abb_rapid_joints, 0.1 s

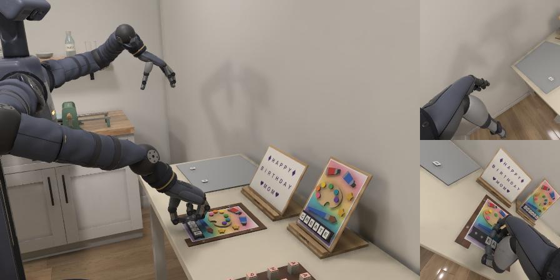R joints 27 92 -52 114 55 -34 41, 452 -439 11, 0 0 -100, 100 2 0, 11, tips 18 29 107, 18 64 108, 6 45 63, -10 43 56, -22 42 51. L joints 98 49 -71 120 72 -96 67, 498 168 280, 0 0 -100, -100 0 0, 96, tips 15 12 123, 21 -106 124, 4 -106 125, -13 -107 122, -28 -104 102. Torso joints 633. Camera 254 -1282 495, 28 91 -29, 95 -30 -4
T_ROB_R: MoveAbsJ [26.6,92.0,-52.1,114.1,54.8,-34.0,41.2], vmax, fine, tool0;
T_ROB_R: g_MoveTo 10.7;
T_ROB_R: Set_thumb [17.7,28.7,106.7];
T_ROB_R: Set_index [17.9,63.5,108.2];
T_ROB_R: Set_middle [6.4,45.2,63.1];
T_ROB_R: Set_ring [-9.9,43.1,55.9];
T_ROB_R: Set_little [-21.8,41.5,51.3];
T_ROB_L: MoveAbsJ [97.7,48.6,-71.1,119.8,71.7,-96.1,67.1], vmax, fine, tool0;
T_ROB_L: g_MoveTo 96.0;
T_ROB_L: Set_thumb [15.1,12.0,123.1];
T_ROB_L: Set_index [21.1,-105.7,124.2];
T_ROB_L: Set_middle [4.0,-106.2,125.3];
T_ROB_L: Set_ring [-12.5,-106.9,121.6];
T_ROB_L: Set_little [-28.1,-104.4,102.2];
Set_torso [633.0];

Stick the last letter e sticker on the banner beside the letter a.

T_ROB_R: MoveAbsJ [25.6,94.3,-53.3,115.1,54.0,-31.5,42.6], vmax, fine, tool0;
T_ROB_R: g_MoveTo 14.7;
T_ROB_R: Set_thumb [17.7,26.0,106.7];
T_ROB_R: Set_index [17.0,67.3,108.2];
T_ROB_R: Set_middle [6.4,45.2,69.1];
T_ROB_R: Set_ring [-10.0,41.3,59.7];
T_ROB_R: Set_little [-20.8,39.5,56.3];
T_ROB_L: MoveAbsJ [97.7,48.5,-71.1,119.7,71.7,-96.1,67.1], vmax, fine, tool0;
